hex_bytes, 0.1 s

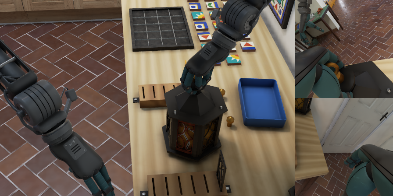R -125 747 511, 1 100 0, 77 -1 -63, 96, tips 15 -12 123, 21 106 124, 4 106 125, -13 107 122. L 139 725 808, 1 100 0, 83 -1 56, 30, tips 15 -24 123, 24 -72 125, 5 -65 122, -10 -40 63. Base. Camera 1752, 0 69 72, 100 0 0

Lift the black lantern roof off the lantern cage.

800800800800800800000800800800800800800800800800800800800800800800800800800E6B8008008007FF8287FC80480D811800800800800800800
